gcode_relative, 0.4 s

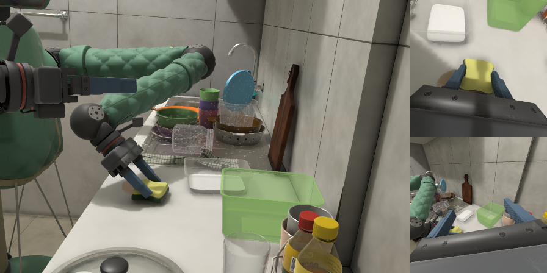R 502 -527 306, 76 64 -7, 64 -74 22, 110. L 534 -298 29, 72 -12 -68, -16 -99 0, 58. Camera 663 -1114 423, -1 95 -31, 100 3 7

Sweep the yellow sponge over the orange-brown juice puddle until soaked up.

T1 G91 G1 X-0.2 Y-0.2 Z0.0
T2 G91 G1 X-45.5 Y26.6 Z-3.9 A0.0 B0.0 C0.0 S57.1
